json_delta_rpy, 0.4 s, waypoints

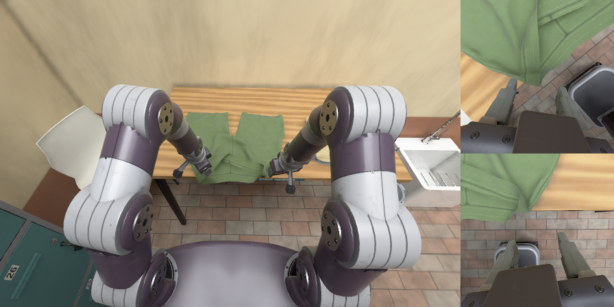R 430 -185 947, 31 0 -95, 17 -98 5, 62. L 463 114 934, 31 -5 -95, -78 -59 -22, 61. Base. Camera 17 1 1610, 60 1 -80, 1 -100 0

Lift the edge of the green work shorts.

{"right": {"position": {"x": -12.0, "y": -2.5, "z": 13.1}, "rotation": {"roll": -0.4, "pitch": 13.4, "yaw": 3.7}}, "left": {"position": {"x": 1.8, "y": -28.2, "z": 8.7}, "rotation": {"roll": 3.8, "pitch": 13.0, "yaw": -21.2}}, "base": {"forward": 0.2, "left": 0.0, "turn_left": 0.0}}
